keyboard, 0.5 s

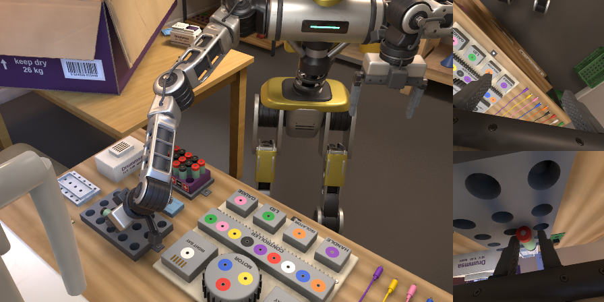R -262 753 695, -55 74 38, -56 0 -83, 30. L 334 475 750, 0 100 0, 100 0 -7, 110. Base. Camera 797, 0 62 79, 100 -1 0

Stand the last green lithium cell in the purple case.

R> d3 f2 w1 x17
